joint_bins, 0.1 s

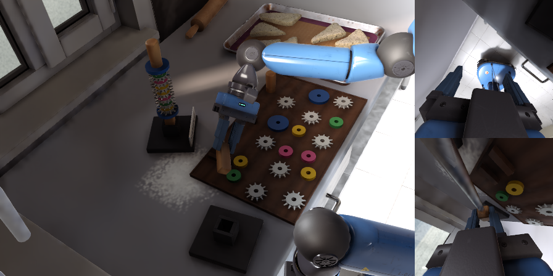R joints 3 31 64 43 -79 60, 678 -94 94, 28 66 -70, -82 -22 -53, 25. L joints 6 11 104 0 -115 -6, 488 257 82, 0 0 -100, 0 -100 0, 94. Torso joints 789. Base. Camera 550 561 818, 17 -67 -72, -98 -14 -10

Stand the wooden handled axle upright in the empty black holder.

126 128 130 128 128 116 0 128 128 128 128 128 128 255 128 128 128 128
